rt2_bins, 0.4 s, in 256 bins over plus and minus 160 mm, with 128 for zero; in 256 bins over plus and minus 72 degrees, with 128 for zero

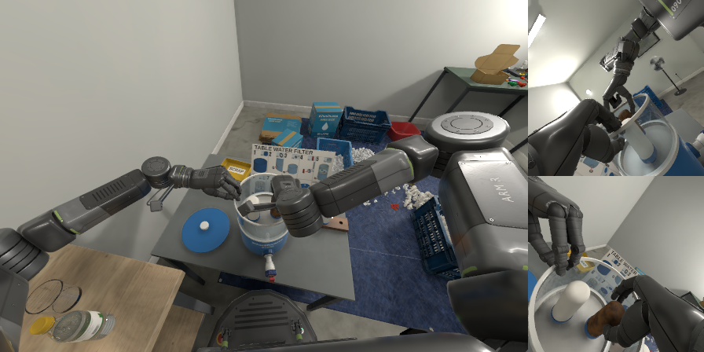R 400 -70 236, 20 1 -98, 98 -2 20, 45, tips 15 16 124, 24 75 125, 6 76 126, -10 42 59, -22 40 53. L 411 58 249, -6 -64 -77, 7 76 -64, 1, tips 15 -35 123, 24 -52 126, 6 -51 125, -10 -43 56, -22 -41 51. Base. Head -4 46. Camera 100 -5 696, 65 -5 -76, -7 -100 0

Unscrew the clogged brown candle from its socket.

0 130 128 128 128 128 48 136 128 128 128 128 129 128 128 128 128 128 128 130 128 128 130 128 129 128 128 128 128 255 129 128 127 128 128 128 128 129 127 128 128 128 128 128 128 128 128 128 128 128
